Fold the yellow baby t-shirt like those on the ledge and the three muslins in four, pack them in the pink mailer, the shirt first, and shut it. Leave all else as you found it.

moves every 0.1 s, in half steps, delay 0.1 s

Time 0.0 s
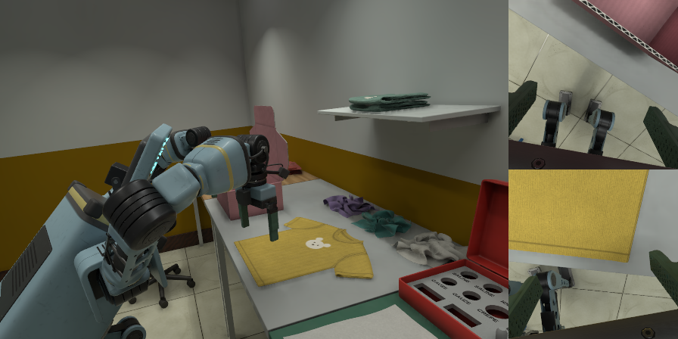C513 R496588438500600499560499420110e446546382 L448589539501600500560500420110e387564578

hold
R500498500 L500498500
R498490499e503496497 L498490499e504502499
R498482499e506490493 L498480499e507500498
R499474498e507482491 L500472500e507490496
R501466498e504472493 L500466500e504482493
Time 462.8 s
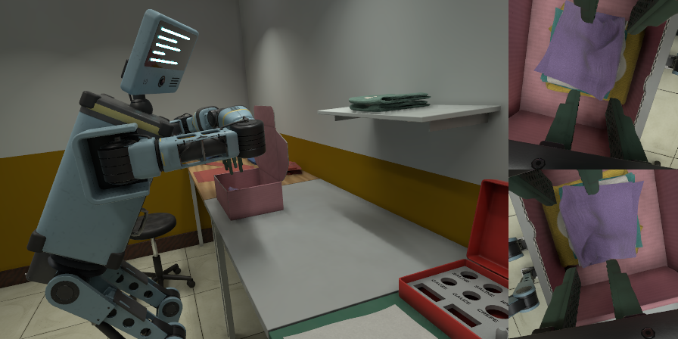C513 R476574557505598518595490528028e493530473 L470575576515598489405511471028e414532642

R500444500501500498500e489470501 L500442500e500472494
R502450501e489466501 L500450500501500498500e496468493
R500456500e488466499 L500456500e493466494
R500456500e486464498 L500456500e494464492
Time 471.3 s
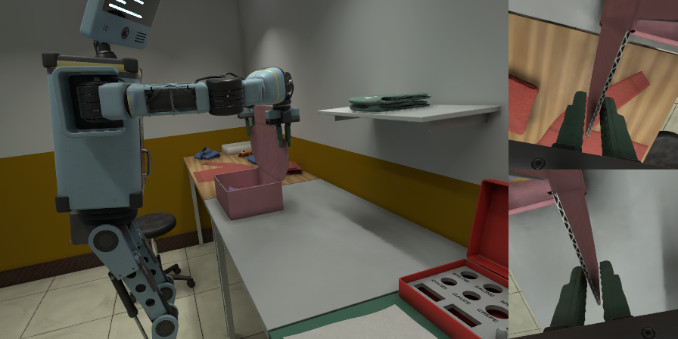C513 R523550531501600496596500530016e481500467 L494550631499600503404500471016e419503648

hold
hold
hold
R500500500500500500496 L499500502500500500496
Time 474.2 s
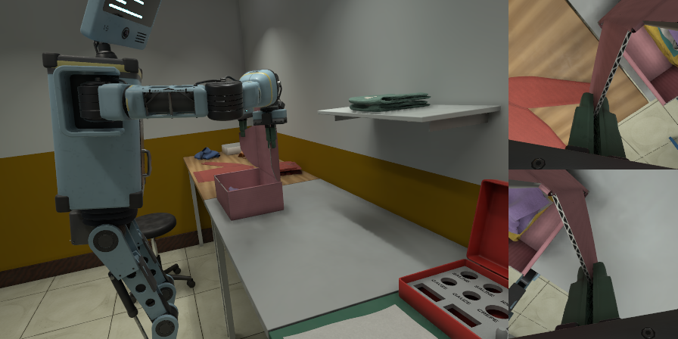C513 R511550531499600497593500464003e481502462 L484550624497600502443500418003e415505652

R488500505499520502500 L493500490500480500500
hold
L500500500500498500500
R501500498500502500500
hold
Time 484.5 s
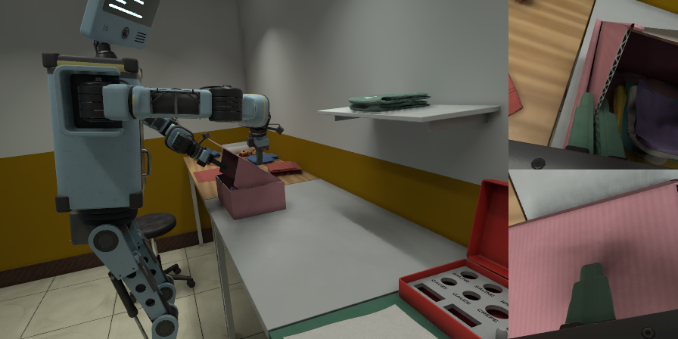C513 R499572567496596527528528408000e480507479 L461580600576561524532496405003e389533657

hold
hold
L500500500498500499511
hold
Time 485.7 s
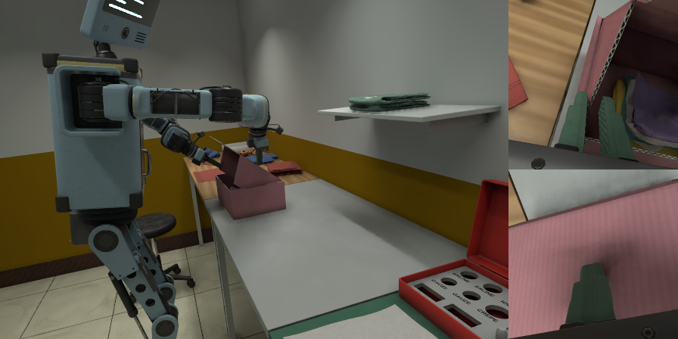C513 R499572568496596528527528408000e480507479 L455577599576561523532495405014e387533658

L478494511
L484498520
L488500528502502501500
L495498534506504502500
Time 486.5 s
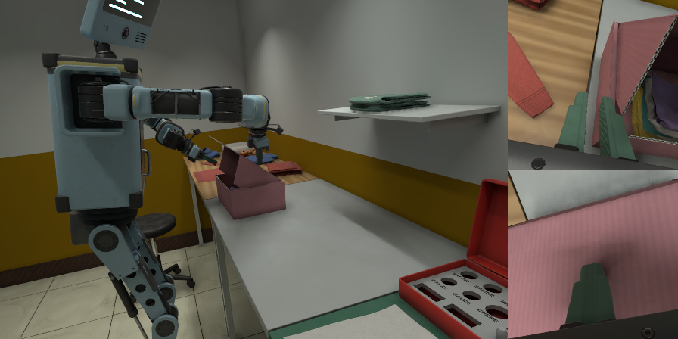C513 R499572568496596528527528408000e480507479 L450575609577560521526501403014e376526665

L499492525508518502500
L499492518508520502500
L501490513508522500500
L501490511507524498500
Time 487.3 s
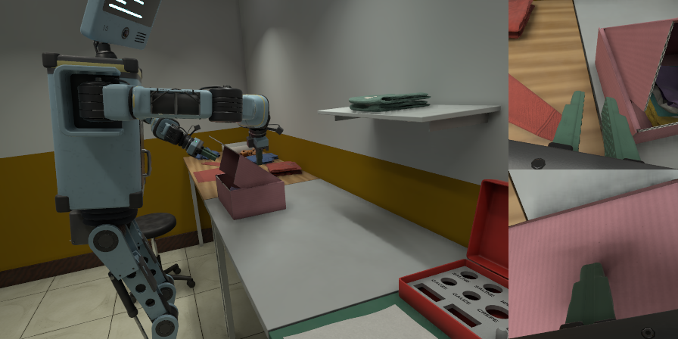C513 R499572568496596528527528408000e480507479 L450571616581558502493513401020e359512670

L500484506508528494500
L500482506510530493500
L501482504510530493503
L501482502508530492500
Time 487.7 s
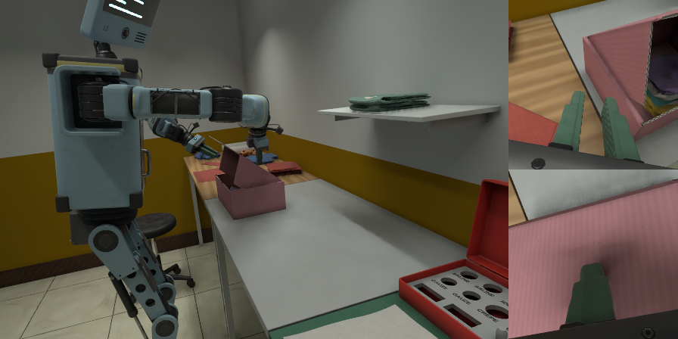C513 R499572568496596528527528408000e480507479 L449567617583555488473521406020e352506670

L502482501509532490500
L500482500510532488500
L501482498508532488504
L499482496508532486500
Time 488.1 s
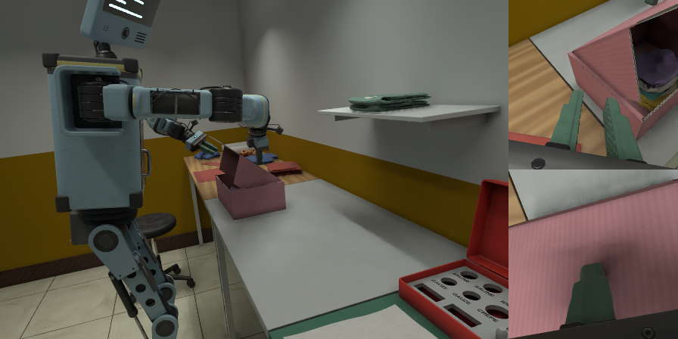C513 R499572568496596528527528408000e480507479 L450564617582550472454530417024e346502670

L498482493508532486500
L498480493506532485500
L498480493506532485500
L498482491505532483500
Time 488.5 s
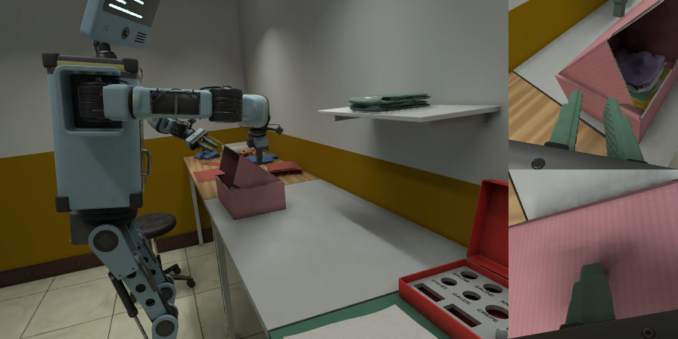C513 R499572568496596528527528408000e480507479 L449560616578543455439540432024e344500670

L497480489503532480500
L497478487503532480500
L497480487503530480500
L499482489502530480500
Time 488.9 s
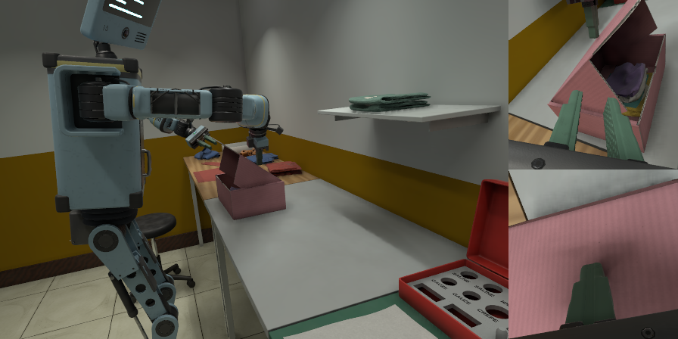C513 R499572568496596528527528408000e480507479 L448555614571534438431551449024e344500670

L499484489500530479500
L499486487498528479500
L497488487498528479500
L499488487498528479500
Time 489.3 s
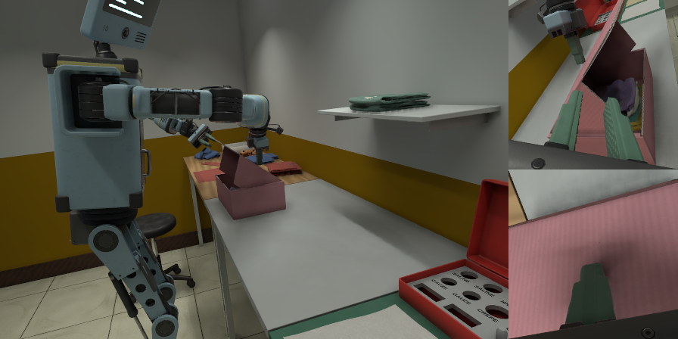C513 R499572568496596528527528408000e480507479 L448552611561523424431562464024e348502670

L500490485495526480500
L500492484495524480500
L500492484495524480500
L501490482493522481500
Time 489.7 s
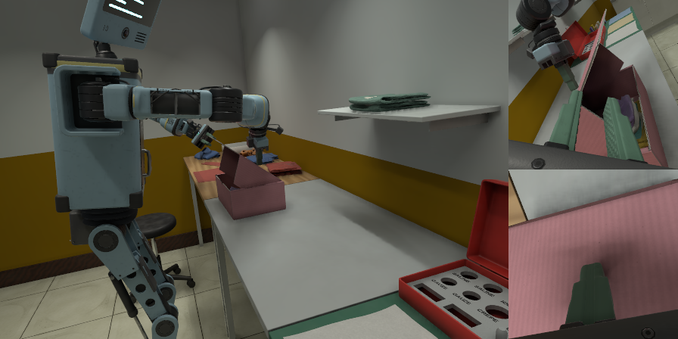C513 R499572568496596528527528408000e480507479 L448550608547512413435572475024e354506671

L502490480493520481500
L502492480492520483500
L503494482494518486500
L501498490496510491500
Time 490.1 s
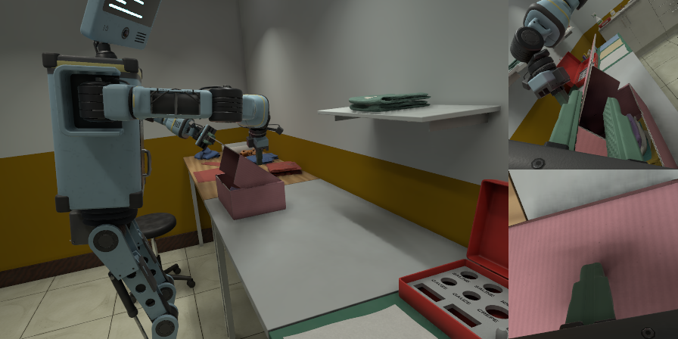C513 R499572568496596528527528408000e480507479 L448548604534502406441579480024e361510670

hold
hold
L501498498499500502500
L504492495498500506500
L505486491497502510500
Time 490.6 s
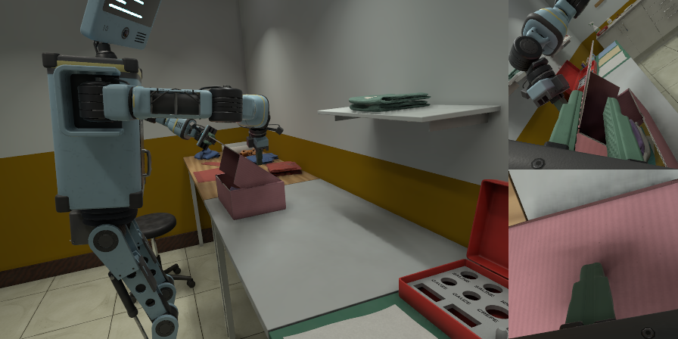C513 R499572568496596528527528408000e480507479 L448548603532500405443580481024e363512670

L505486481
L506490472499500502496
L507494467
L511498468500500500496
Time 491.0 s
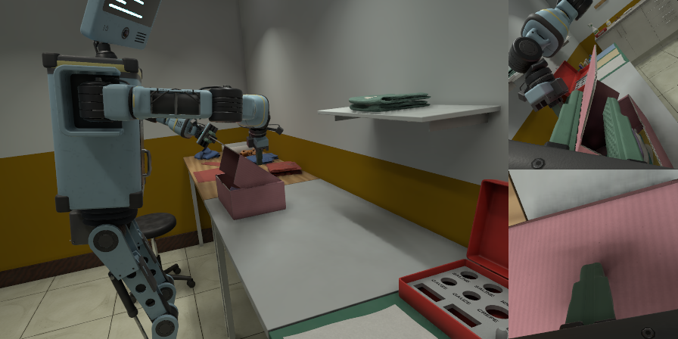C513 R499572568496596528527528408000e480507479 L449545599531500405439577481020e365512670

L509500474
L505500483
L502500492
hold
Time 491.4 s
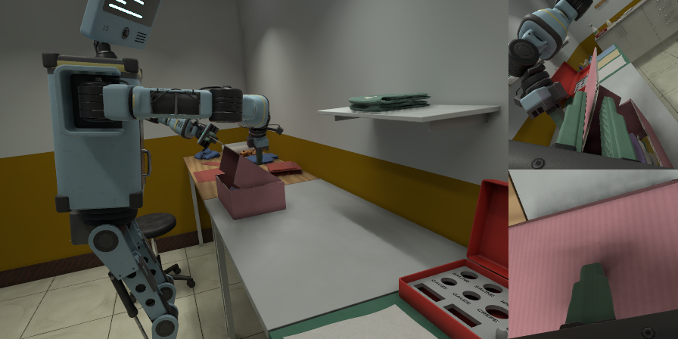C513 R499572568496596528527528408000e480507479 L451545594531500405439577481016e367513670

hold
L500500500500500500493
hold
L500500500500500500497
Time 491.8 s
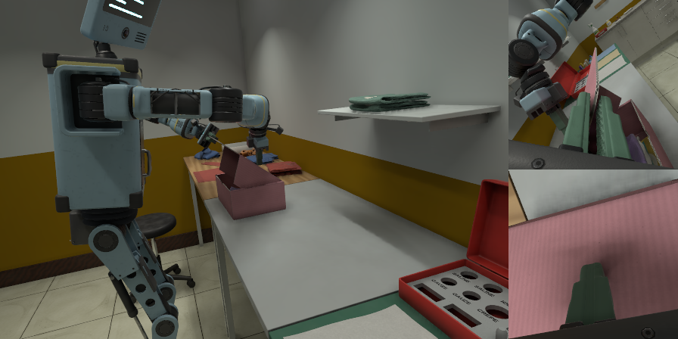C513 R499572568496596528527528408000e480507479 L451545593531500405439577481007e367513669

hold
L500500500500500500497
hold
hold
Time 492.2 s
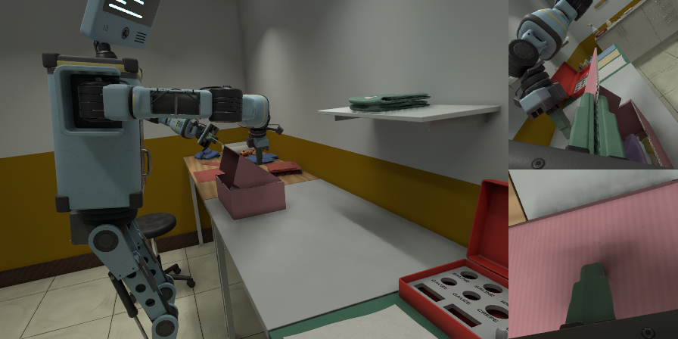C513 R499572568496596528527528408000e480507479 L451545593531500405439577481002e367513670

L498502499501500496500
L496506499502498492500
L494510498504498485500
L492512498507500475500
L492516498509500469500
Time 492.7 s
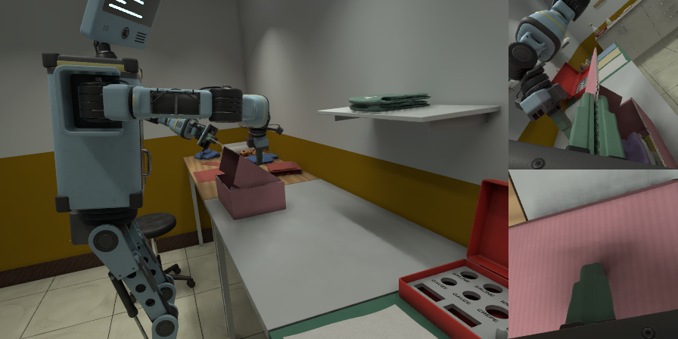C513 R499572568496596528527528408000e480507479 L450546593531500405444581482002e367514669

L492518498510500465500
L492520498510500463500
L494520498513500462500
L496518499513500460500
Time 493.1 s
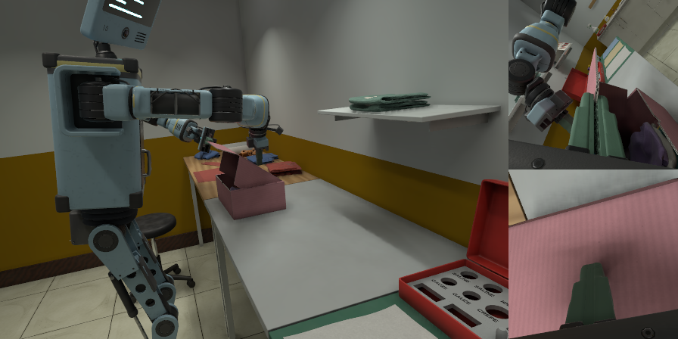C513 R499572568496596528527528408000e480507479 L448549592531500405465593489002e366516669

L496520499511500461500
L496520499511500461500
L498520499513500462500
L500520500513498460500
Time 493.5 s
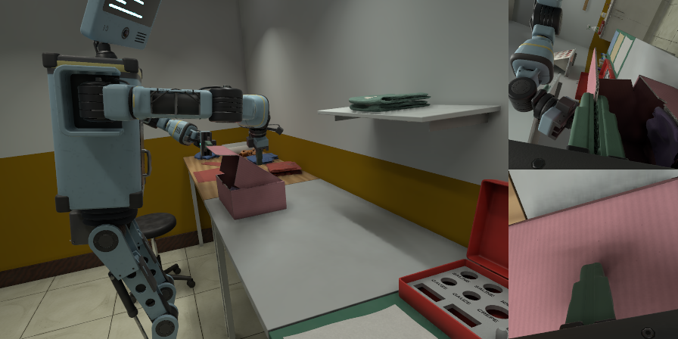C513 R499572568496596528527528408000e480507479 L448554592531500405492600497002e366519668

L502520501511498461500e505510497
L504520501511500461500
L504518501512500464500
L502510501508498477500
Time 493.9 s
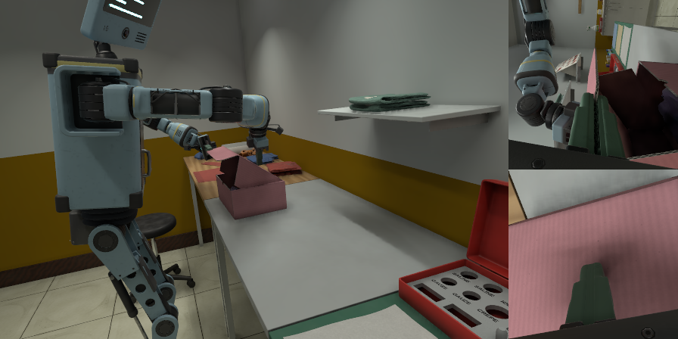C513 R499572568496596528527528408000e480507479 L448558592531500405519598506002e366521667

L500504500503498490500
hold
hold
hold
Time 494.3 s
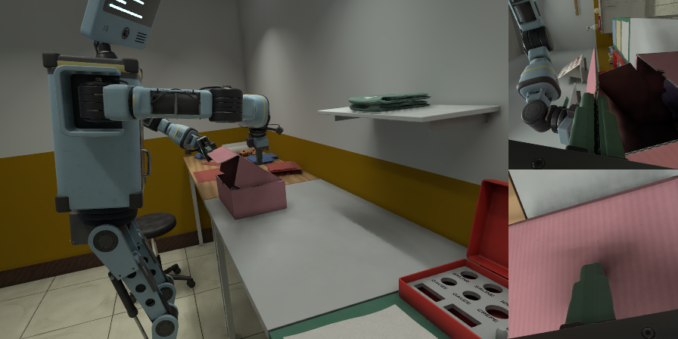C513 R499572568496596528527528408000e480507479 L448560592531500405528595510002e366522667

hold
L502506501504500487500
L504512501507500475500
L506516502509500467500
L508518502512500464500
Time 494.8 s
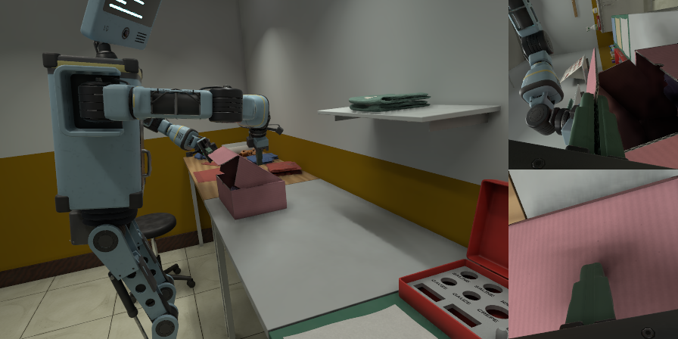C513 R499572568496596528527528408000e480507479 L448561592531500405539591513002e367524667

L510518503513500462500
L510516503513500462500
L510514503512500464500
L510514503510500465500
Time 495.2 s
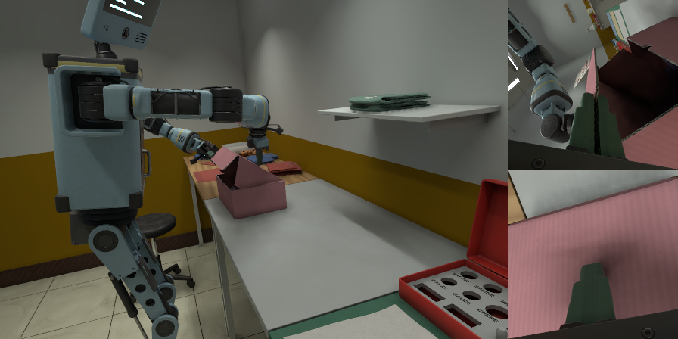C513 R499572568496596528527528408000e480507479 L450565593531500405561576520002e368527665

L510512503508500471500
L508508502506500479500
L504504501503498488500
L502502501502498494500
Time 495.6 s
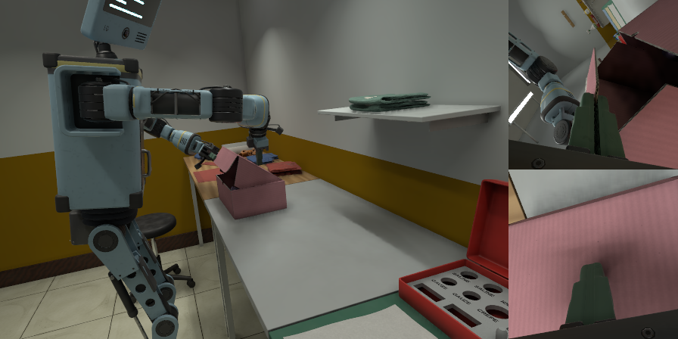C513 R499572568496596528527528408000e480507479 L452567594531500405574563524002e369531664

L500500500
hold
hold
R498502499 L500506500503500490500
R498504499 L502514501505500481500
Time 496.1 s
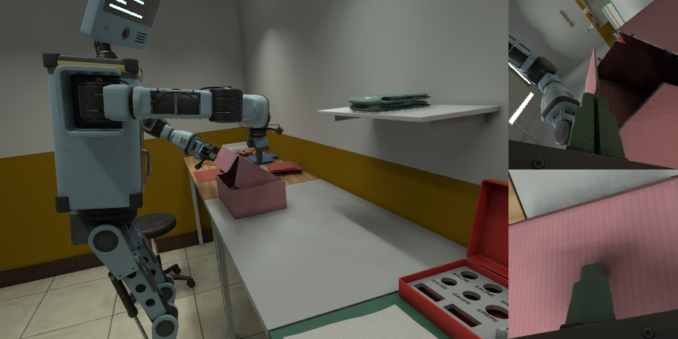C513 R499572568496596528527528408000e480507479 L452567594531500405574562525002e369531664

R496508499 L502524501507500475500
R494508498 L500528500511500470500
R492508498 L500530500511500468500
R492510498 L500532500510500472500e507516490
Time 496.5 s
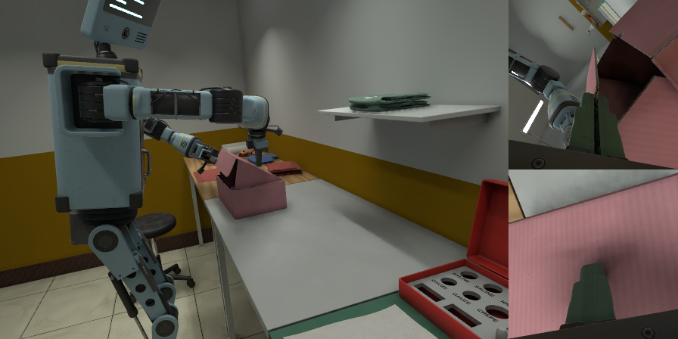C513 R498573567496596528527528408000e480507479 L452572594531500405584548527002e369534662

R494510498 L500528500509500475500
R494508498 L500522500507500481500
R496508499 L498518499503500488500
R496504499 L498512499502500492500
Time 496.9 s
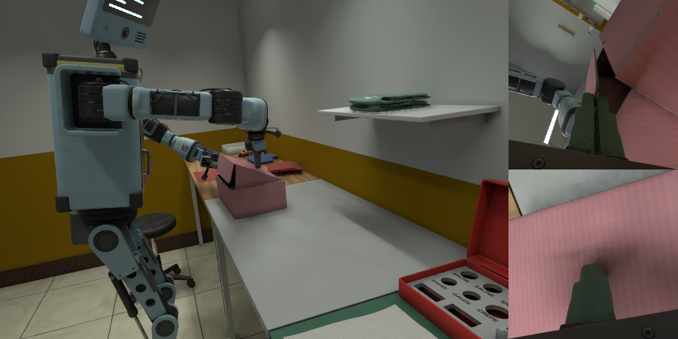C513 R497575567496596528527528408000e480508478 L452578594531500405591530530002e370537660

hold
hold
hold
R500502500 L502502501502500494500
L504506501503500488500
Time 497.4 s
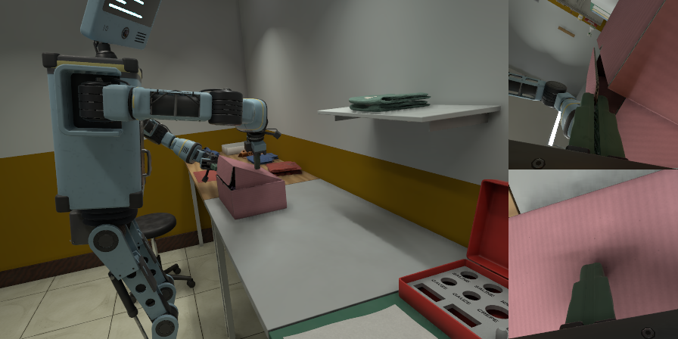C513 R496576567496596528527528408000e480509478 L452579593531500405591528530002e370538659

R498502499 L504508501504500487500
R498502499 L504508501506500487500
hold
L500502500501500496500
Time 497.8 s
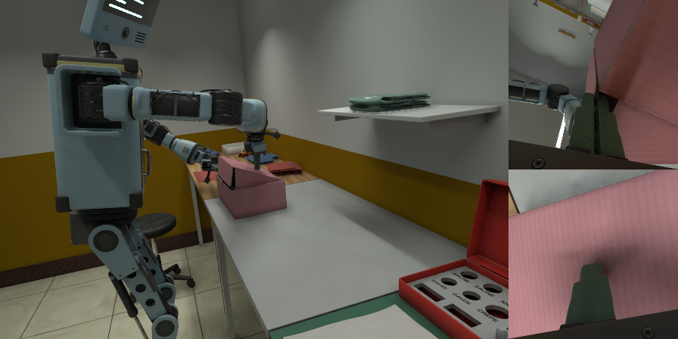C513 R496576567496596528528528408000e480509478 L453580594531500405593519530002e371540658

hold
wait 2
R500502500 L500504500501500496500
R498504499 L500508500502500492500
R498506499 L500512500502500492500
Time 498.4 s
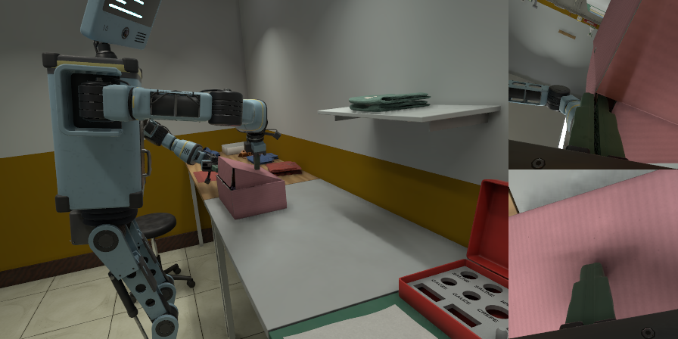C513 R496577567496596528527528408000e480509478 L453581594531500405594518531002e371540658

R498504499 L500512500502500492500
R498504499 L500510500502500492500
R498504499 L500508500502500494500
hold
